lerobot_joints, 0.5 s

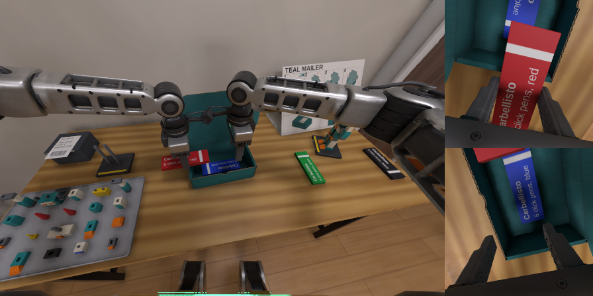R joints 82 21 -88 92 83 -89 -30, 445 -44 892, 0 0 -100, 98 18 0, 62. L joints 96 35 -107 106 91 -76 -6, 415 120 880, 0 1 -100, -97 -23 0, 49. Torso joints 389. Base. Head 0 48. Camera 119 0 1261, 67 0 -74, 0 -100 0
{"right_j1.pos": 82.4, "right_j2.pos": 21.1, "right_j3.pos": -88.2, "right_j4.pos": 92.2, "right_j5.pos": 83.0, "right_j6.pos": -89.1, "right_j7.pos": -29.6, "right_grip.pos": 56, "left_j1.pos": 95.7, "left_j2.pos": 34.5, "left_j3.pos": -107.4, "left_j4.pos": 106.2, "left_j5.pos": 90.6, "left_j6.pos": -75.6, "left_j7.pos": -6.1, "left_grip.pos": 45, "t1.pos": 389.5, "forward.pos": 0.0, "left.pos": 0.0, "turn_left.pos": 0.0, "pan.pos": 0.1, "tilt.pos": 48.0}

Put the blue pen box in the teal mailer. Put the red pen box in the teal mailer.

{"right_j1.pos": 80.9, "right_j2.pos": 47.1, "right_j3.pos": -88.1, "right_j4.pos": 107.2, "right_j5.pos": 82.9, "right_j6.pos": -87.3, "right_j7.pos": -13.7, "right_grip.pos": 56, "left_j1.pos": 89.4, "left_j2.pos": 12.5, "left_j3.pos": -106.5, "left_j4.pos": 83.7, "left_j5.pos": 91.3, "left_j6.pos": -73.6, "left_j7.pos": -5.8, "left_grip.pos": 42, "t1.pos": 389.1, "forward.pos": 0.1, "left.pos": 0.0, "turn_left.pos": 0.0, "pan.pos": 0.1, "tilt.pos": 48.0}
